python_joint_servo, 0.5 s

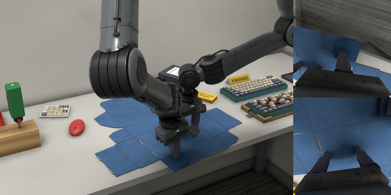R joints -14 20 -63 95 11 -71 52, 123 -41 815, 0 0 -100, -4 100 0, 80. L joints -38 25 -47 103 8 -50 44, 25 78 821, 1 -20 -98, -2 98 -20, 0. Torso joints 651. Base. Camera -701 687 1518, 73 -50 -47, -56 -83 1
right.servo_j([-0.245, 0.346, -1.093, 1.653, 0.195, -1.231, 0.901])
right.gripper.move(0.080)
left.servo_j([-0.666, 0.441, -0.812, 1.798, 0.145, -0.877, 0.766])
left.gripper.move(0.000)
torso.move(0.651)
base.move(0.000, 0.000, 0.000)

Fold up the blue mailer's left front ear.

right.servo_j([-0.241, 0.337, -1.095, 1.626, 0.194, -1.217, 0.901])
left.servo_j([-0.723, 0.511, -0.769, 1.912, 0.115, -0.909, 0.788])
torso.move(0.649)
